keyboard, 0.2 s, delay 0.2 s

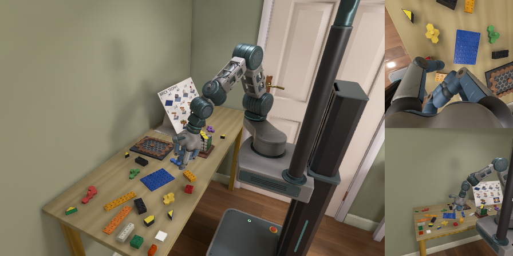R -26 587 785, -28 96 -6, -7 5 100, 34, tips 0 -27 158, -23 0 97, 0 26 158, 14 0 131. Base. Camera 701, 2 47 88, 100 -4 0

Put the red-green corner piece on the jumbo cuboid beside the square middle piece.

> a17 f5 s41 k1 q10 j4 x1
